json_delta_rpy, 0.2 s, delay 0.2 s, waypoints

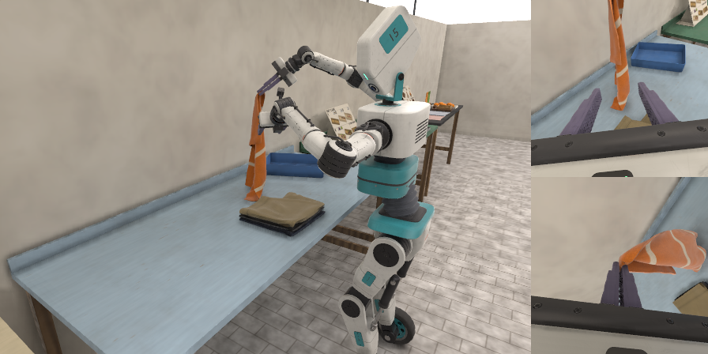R 634 74 1314, 69 38 -62, -56 -26 -79, 3. L 444 271 1189, 65 -58 -48, -66 -75 1, 70. Base. Camera -352 1382 1486, 56 -76 -34, -81 -59 -1

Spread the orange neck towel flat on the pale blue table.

{"right": {"position": {"x": -23.0, "y": -42.8, "z": 83.4}, "rotation": {"roll": 0.5, "pitch": -4.2, "yaw": 7.8}, "grip": 0.00}, "left": {"position": {"x": -8.6, "y": -28.4, "z": 17.1}, "rotation": {"roll": -3.4, "pitch": -4.2, "yaw": -4.7}}, "base": {"forward": -0.3, "left": 0.0, "turn_left": 0.0}}
